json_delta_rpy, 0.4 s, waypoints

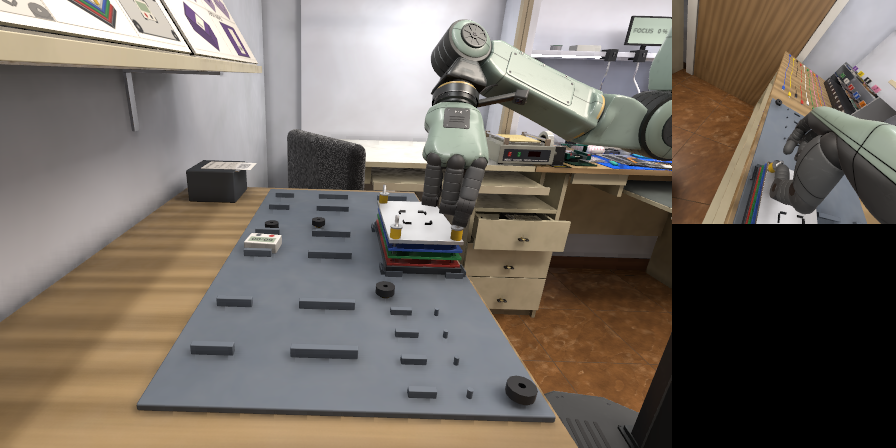R 477 174 92, 0 0 -100, 8 100 0, 9, tips 22 36 129, 24 77 130, 8 53 89, -13 48 80. Base. Camera 570 716 281, 14 -92 -36, -99 -16 3

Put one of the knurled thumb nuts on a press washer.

{"arm": {"position": {"x": 0.2, "y": 0.1, "z": 3.9}, "rotation": {"roll": 0.0, "pitch": 0.1, "yaw": 0.0}, "grip": 0.11, "thumb": {"thumb_x": 0.0, "thumb_y": -3.9, "thumb_z": 5.0}, "index": {"index_x": -1.0, "index_y": 6.3, "index_z": 7.5}, "middle": {"middle_x": -0.5, "middle_y": 0.5, "middle_z": 6.0}, "ring": {"ring_x": 0.0, "ring_y": 0.0, "ring_z": -0.6}}}
